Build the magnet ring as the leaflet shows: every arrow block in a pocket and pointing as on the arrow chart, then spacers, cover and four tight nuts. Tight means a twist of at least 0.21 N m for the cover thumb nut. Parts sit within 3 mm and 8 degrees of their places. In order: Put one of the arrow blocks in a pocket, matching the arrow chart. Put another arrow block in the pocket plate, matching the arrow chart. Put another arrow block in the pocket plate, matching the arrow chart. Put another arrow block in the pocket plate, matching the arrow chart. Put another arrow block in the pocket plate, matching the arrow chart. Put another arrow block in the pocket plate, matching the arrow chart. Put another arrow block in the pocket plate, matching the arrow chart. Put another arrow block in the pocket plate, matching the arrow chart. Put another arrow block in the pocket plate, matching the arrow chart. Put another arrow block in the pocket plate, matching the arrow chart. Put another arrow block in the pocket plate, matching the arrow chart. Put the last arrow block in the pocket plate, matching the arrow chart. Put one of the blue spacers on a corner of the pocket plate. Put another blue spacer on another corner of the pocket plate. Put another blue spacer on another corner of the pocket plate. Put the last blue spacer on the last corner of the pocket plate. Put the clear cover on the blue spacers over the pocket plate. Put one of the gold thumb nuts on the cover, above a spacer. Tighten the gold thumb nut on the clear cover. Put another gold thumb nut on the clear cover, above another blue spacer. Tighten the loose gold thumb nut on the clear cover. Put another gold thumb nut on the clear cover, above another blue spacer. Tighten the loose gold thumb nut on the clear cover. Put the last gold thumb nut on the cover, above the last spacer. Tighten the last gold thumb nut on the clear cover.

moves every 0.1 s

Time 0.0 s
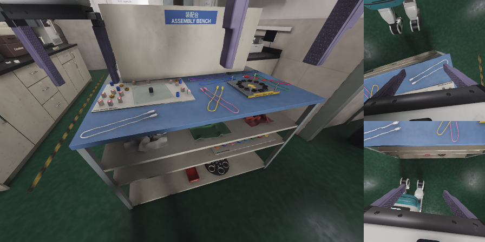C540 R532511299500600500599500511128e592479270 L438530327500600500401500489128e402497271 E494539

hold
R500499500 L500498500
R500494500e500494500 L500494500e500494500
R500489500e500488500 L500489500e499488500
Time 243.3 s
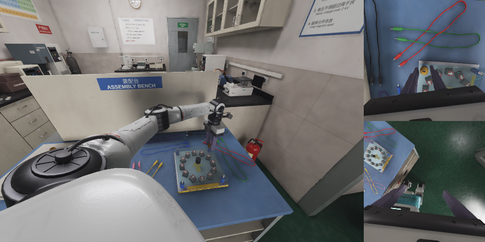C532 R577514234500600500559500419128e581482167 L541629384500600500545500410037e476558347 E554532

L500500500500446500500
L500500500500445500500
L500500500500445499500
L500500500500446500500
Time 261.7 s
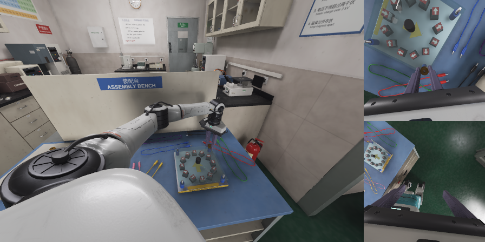C532 R577514234500600500559500419128e581482167 L541629384500600500430500572026e476555347 E554532

hold
hold
L499500500500497500500
L499500500500480500500
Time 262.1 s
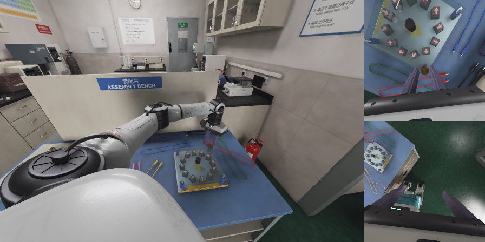C532 R577514234500600500559500419128e581482167 L541629384500600500430500571038e476555347 E554532

L499500500500462500500
L500500500500454500500
L500500501500452500500
L500500500500452500500
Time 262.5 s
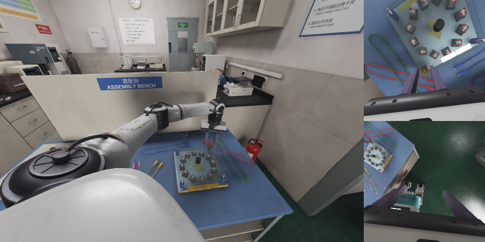C532 R577514234500600500559500419128e581482167 L541629384500600500401500513038e476556347 E554532

L500500500500452500500
L500500500500452500500
L500500500500452500500
L500500500500452499500
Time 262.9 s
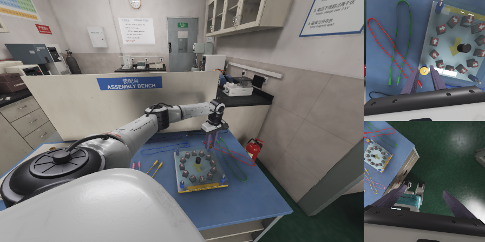C532 R577514234500600500559500419128e581482167 L541629384500600501418500443038e476556347 E554532

L500500500500456499463
L500500500500473500500
L500501500500491500500
hold
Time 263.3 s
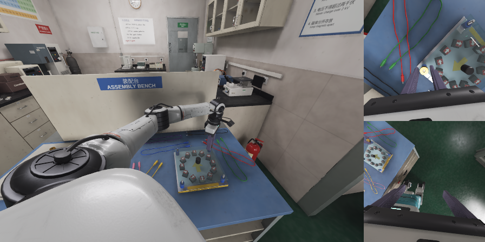C532 R577514234500600500559500419128e581482167 L541629384500600501449500414038e476557347 E554532

L500500500
hold
L500500499500504500500
L500500499500524500500
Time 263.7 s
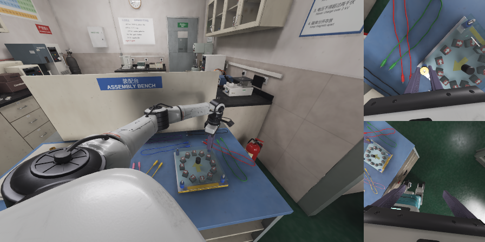C532 R577514234500600500559500419128e581481167 L541629385500600501447501415027e476557347 E554532

L500500499500546500500
L499500499500556501500
L499500500500557501500
L500500500500557501500
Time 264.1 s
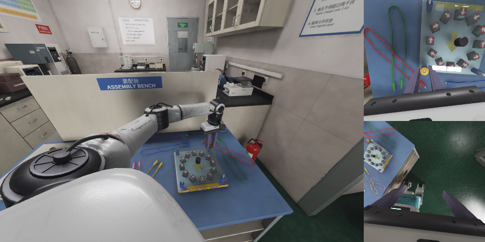C532 R577514234500600500559500419128e581482167 L541629384500600501403500476027e476556347 E554532

L500500500500557500500
L500500500500558500500
L500499500500554500500
L500499500500539500500
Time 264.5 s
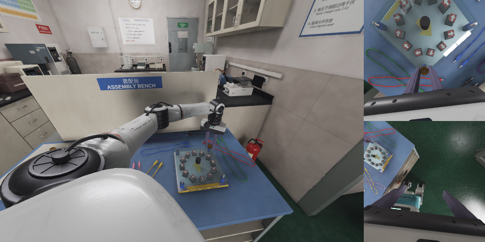C532 R577514234500600500559500419128e581481167 L541629384500600500417500556028e476555347 E554532

L500500500500523500500
L500500500500510500500
hold
hold
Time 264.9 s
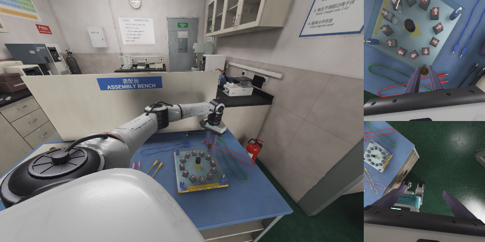C532 R577514234500600500559500419128e581482167 L541629384500600500430500571027e476555347 E554532

L501500500500508500500
L501500500500513500500
L500500500500510500500
hold
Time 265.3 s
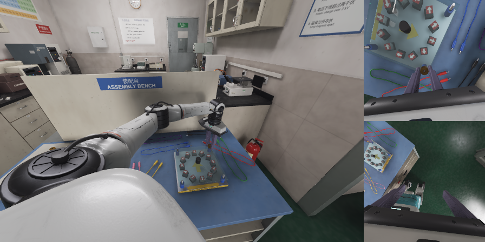C532 R577514234500600500559500419128e581482167 L541629384500600500438500579027e476555347 E554532

hold
L500500499500501500515
L500500499500501500511
hold
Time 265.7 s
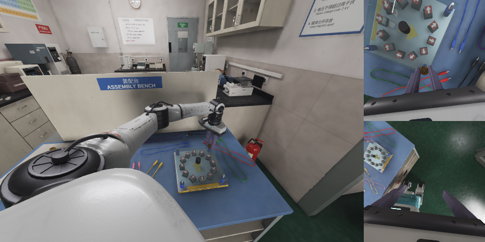C532 R577514234500600500559500419128e581481167 L541629384500600500439500579037e476555347 E554532

hold
L500499501
L500495501
L500488500
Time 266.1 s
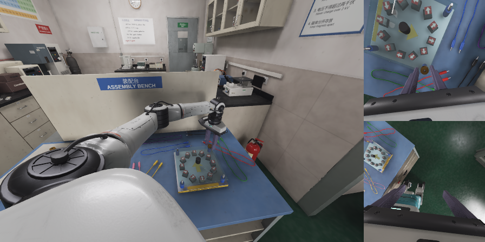C532 R577514234500600500559500419128e581481167 L541629384500600500439500580038e476555347 E554532

L500480500
L500476500
L500481500
L500488500
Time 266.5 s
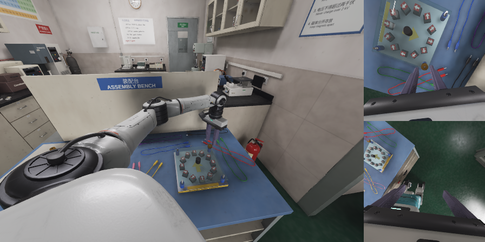C532 R577514234500600500559500419128e581482167 L541619384500600500439500580038e475551348 E554532

L500494500
hold
L500500500
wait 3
B500500496
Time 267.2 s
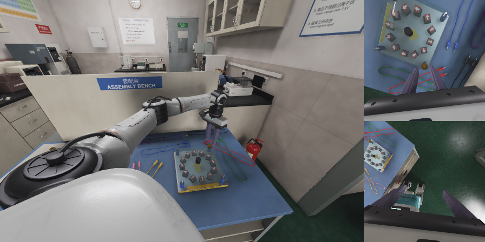C532 R577514234500600500559500419128e581482167 L541618384500600500439500580038e475551348 E554532

B500500486
B500500471
L501500499 B500500457
R501500498 L502500499 B500500445
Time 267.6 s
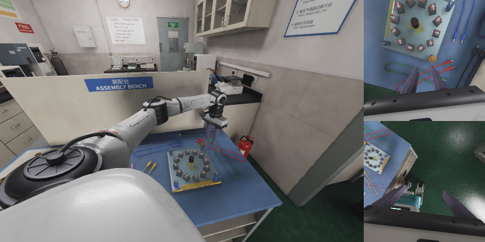C532 R577514234500600500559500419128e581481167 L541618384500600500439500580038e475551348 E554532

B500500437
L501499499501501500500 B500500431
B500500430
B500500431
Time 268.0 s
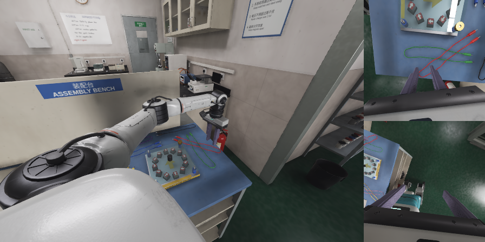C532 R577514233500600500559500419128e581482167 L542618384500600500440500580038e475551348 E554532

B500500437
B500500445
B500500456
L499500501 B500500470
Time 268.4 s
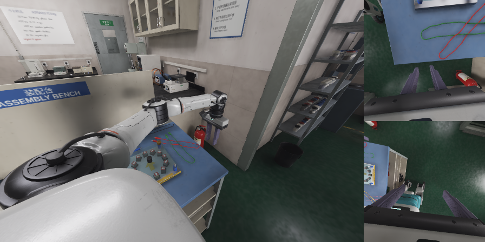C532 R577514233500600500559500419128e580482166 L541618384500600501440499580038e477551348 E554532

R499500501 B500500485
R499500502 L498500501 B496500496
B486500500
L499500500 B473500501
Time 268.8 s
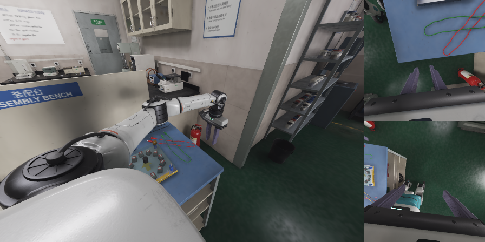C532 R577514234500600500559500419128e580481167 L541618384500600500440500580038e474550348 E554532

B461500500
B451500499
B443500499
L499499500500499500500 B440500499
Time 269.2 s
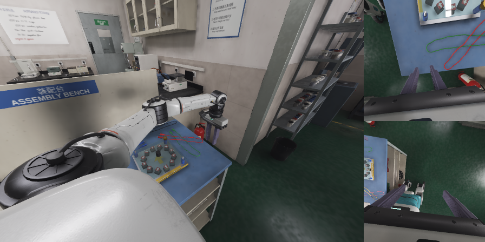C532 R577514234500600500559500419128e580481167 L541618384500600500440500580038e474551348 E554532

B440500499
B443500499
L501501500 B449500499
B457500500
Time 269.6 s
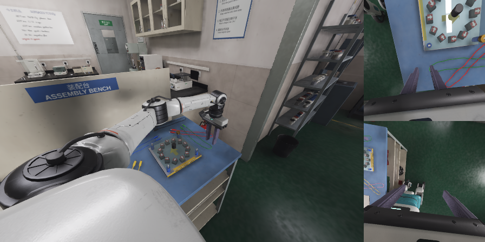C532 R577514234500600500559500419128e581482168 L541618384500600501439500580038e475551349 E554532

B468500500
B482500500
B494500501
B500500510
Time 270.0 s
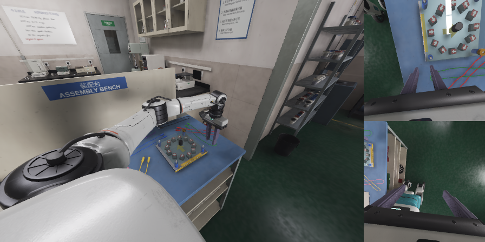C532 R577514234500600500559500419128e581482168 L541618384500600501439500580038e475551349 E554532

B501500524
L498500501 B501500538
B500500550
R500500501 L499500501 B499500560
